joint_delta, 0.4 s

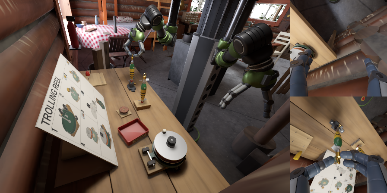R joints -27 -6 129 -37 -95 -103, 463 -89 1053, 31 22 -93, -58 81 0, 15, tips 0 -18 129, 12 12 129, -12 17 131. L joints 35 -11 133 -43 -106 -96, 308 471 1033, 21 17 -96, -66 75 -1, 126, tips 0 75 145, 12 -74 147, -12 -74 147. Torso joints 736. Base. Camera 826 556 1318, -48 -65 -59, -83 54 9

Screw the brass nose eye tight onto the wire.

R501501502500498497509t500494500i500512502m500507500 B500500500
